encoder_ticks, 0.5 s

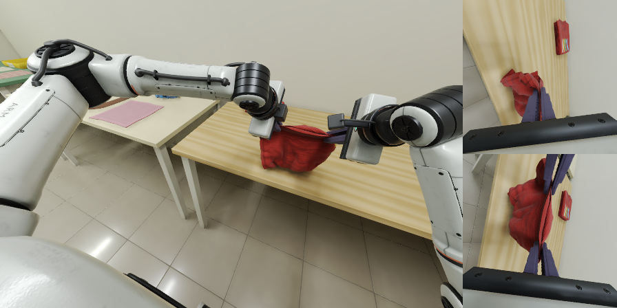R joints 55 12 -33 108 23 -99 -53, 611 -74 192, 75 20 -63, 64 2 77, 8. L joints 108 34 -100 107 59 -65 -11, 612 81 191, 74 -15 -66, 66 -1 75, 7. Torso joints 270. Base. Head 24 40. Camera 148 35 448, 70 31 -64, 41 -91 0
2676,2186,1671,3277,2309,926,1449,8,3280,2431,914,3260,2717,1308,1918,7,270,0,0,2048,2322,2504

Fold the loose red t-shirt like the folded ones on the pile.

2811,2159,1723,3087,2393,877,1386,6,3315,2326,947,3029,2920,1287,1740,0,270,0,0,2048,2321,2504
